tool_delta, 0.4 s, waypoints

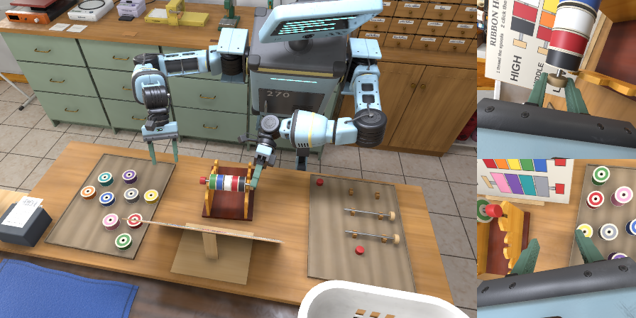R -249 767 719, 8 86 -50, -98 -1 -18, 62. L 48 798 635, -31 46 -84, 1 88 48, 30. Base. Camera 955, 0 73 68, 100 0 0

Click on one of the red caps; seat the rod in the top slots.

R500500500 L501504500500500500470 B500500500
